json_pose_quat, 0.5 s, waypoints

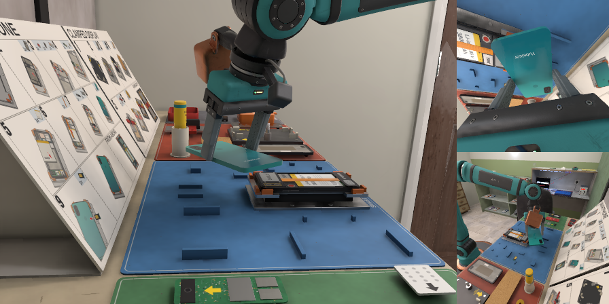R 693 80 84, 18 -29 -94, 85 53 -1, 76. Camera 751 679 240, -9 -96 -26, -100 8 3
{"arm": {"position": [0.693, 0.080, 0.084], "rotation": [0.150, 0.476, 0.862, -0.087], "gripper": 0.076}}

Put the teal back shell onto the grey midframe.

{"arm": {"position": [0.593, 0.082, 0.082], "rotation": [0.184, 0.089, 0.979, -0.017], "gripper": 0.073}}
